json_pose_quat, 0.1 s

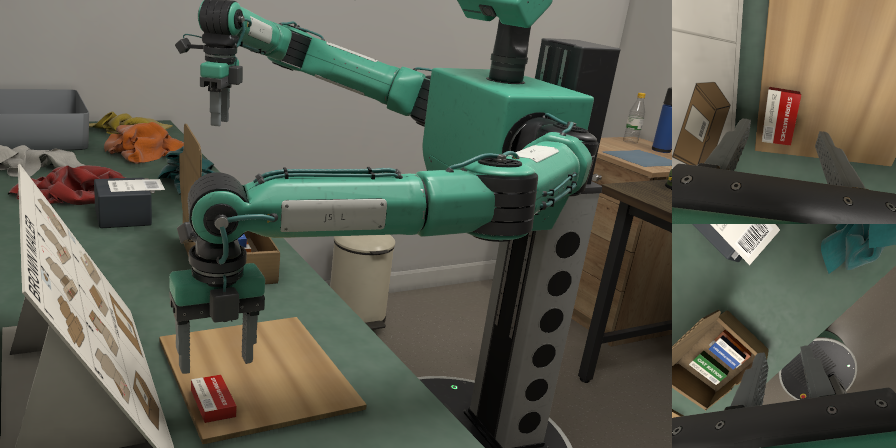R 619 -199 1061, -2 0 -100, -52 -86 1, 36. L 746 487 901, -1 -1 -100, -100 -7 1, 72. Base. Camera 899 1267 1395, -34 -87 -35, -94 33 8
{"right": {"position": [0.619, -0.199, 1.061], "rotation": [0.002, 0.963, -0.268, -0.008], "gripper": 0.036}, "left": {"position": [0.746, 0.487, 0.901], "rotation": [0.010, 0.730, -0.684, 0.000], "gripper": 0.072}, "base": [0.000, 0.000, 0.000]}

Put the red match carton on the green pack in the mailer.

{"right": {"position": [0.618, -0.200, 1.061]}, "left": {"position": [0.747, 0.485, 0.902], "rotation": [0.006, 0.730, -0.683, 0.000]}}
